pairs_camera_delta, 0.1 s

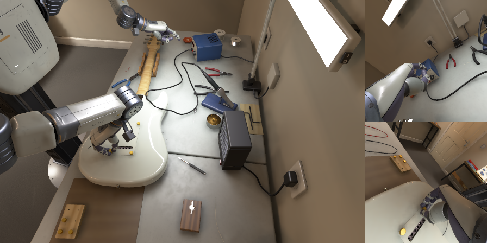R -253 101 723, 1 61 79, -94 27 -20, 3, tips 15 37 124, 24 54 125, 6 56 125, -10 43 56, -22 42 51. L -77 -390 1031, 37 49 79, -90 40 16, 0, tips 33 -78 94, 29 -110 121, 5 -40 64, -10 -37 59, -22 -37 54. Base. Camera 716, 0 -61 -79

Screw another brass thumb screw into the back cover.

R: position x=+0 y=+0 z=+1 rotation rx=+0.0 ry=+10.2 rz=+13.2 grip=-3 thumb thumb_x=-1 thumb_y=+7 thumb_z=-2 index index_x=+0 index_y=-2 index_z=-1 middle middle_x=+0 middle_y=-6 middle_z=-3 ring ring_x=+0 ring_y=+0 ring_z=+0 little little_x=+0 little_y=+0 little_z=+0 | L: position x=+0 y=+0 z=+0 thumb thumb_x=+0 thumb_y=+0 thumb_z=+0 index index_x=+0 index_y=+0 index_z=+0 middle middle_x=+0 middle_y=+0 middle_z=+0 ring ring_x=+0 ring_y=+0 ring_z=+0 little little_x=+0 little_y=+0 little_z=+0 | base forward=+0 left=+0 turn_left=+0.0
